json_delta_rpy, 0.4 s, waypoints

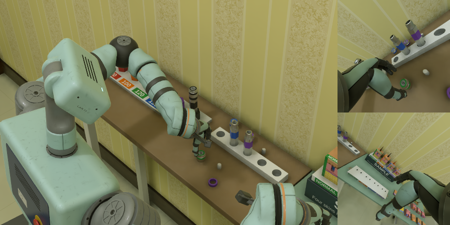R 317 -472 329, 0 0 -100, 100 0 0, 81, tips 13 -10 103, 18 89 104, 3 90 105. L 465 48 56, 0 1 -100, -87 -49 0, 53, tips 13 -7 104, 21 -71 105, 5 -72 105. Base. Camera -212 -875 1237, 39 63 -67, 82 -57 -5

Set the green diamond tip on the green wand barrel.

{"right": {"rotation": {"roll": -0.1, "pitch": 0.0, "yaw": 0.0}}, "left": {"position": {"x": 0.0, "y": 0.0, "z": -2.0}, "rotation": {"roll": -0.1, "pitch": -0.1, "yaw": 0.1}, "grip": 0.66, "thumb": {"thumb_x": 0.0, "thumb_y": -0.6, "thumb_z": 0.0}, "index": {"index_x": 0.0, "index_y": -0.2, "index_z": 0.0}, "middle": {"middle_x": -0.1, "middle_y": -0.1, "middle_z": 0.0}}, "base": {"forward": -0.1, "left": -0.4, "turn_left": 0.0}}
